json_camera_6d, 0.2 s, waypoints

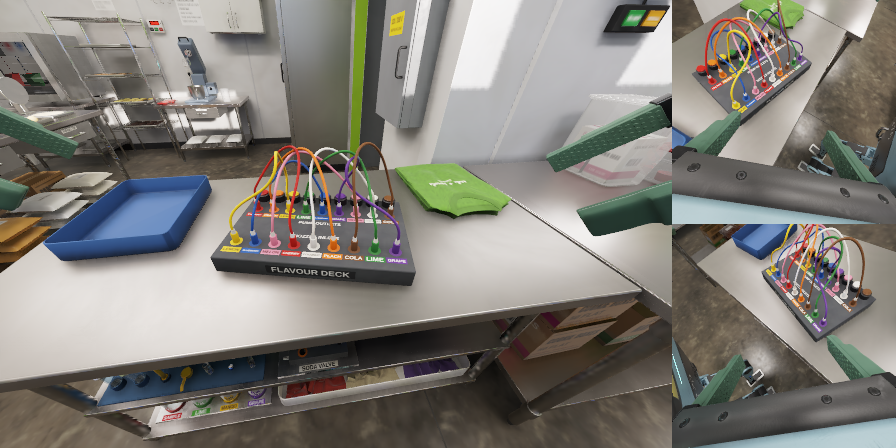R 210 -37 192, -61 38 70, 47 -54 70, 110. L -281 -56 209, 62 36 70, 47 54 -70, 110. Base. Head 0 37. Camera 1279, 0 -80 -60
{"right": {"position": [0.210, -0.037, 0.192], "rotation": [-0.640, -0.755, -0.146, 0.472, -0.536, 0.700], "gripper": 0.110}, "left": {"position": [-0.281, -0.056, 0.209], "rotation": [0.627, -0.762, -0.160, 0.473, 0.536, -0.699], "gripper": 0.110}, "base": [0.000, 0.000, 0.000], "head": [0.001, 0.649]}

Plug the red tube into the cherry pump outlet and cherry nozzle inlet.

{"done": true}
